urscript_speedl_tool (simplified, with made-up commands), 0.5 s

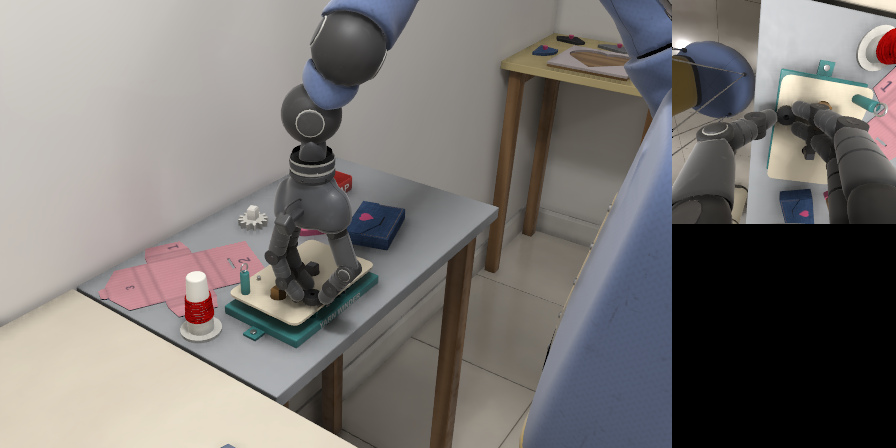R -27 586 859, 0 100 0, -86 0 51, 18, tips 0 -21 176, 15 20 178, -15 21 178. Camera 653, 0 49 87, 100 -1 0

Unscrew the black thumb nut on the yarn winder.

speedl(in_tool([0.004, 0.002, -0.003, 0.00, 0.00, 1.81]), a=5)
rq_move(209)
set_thumb([0.000, -0.006, 0.000])
set_index([0.000, 0.008, 0.000])
set_middle([0.000, 0.002, 0.000])
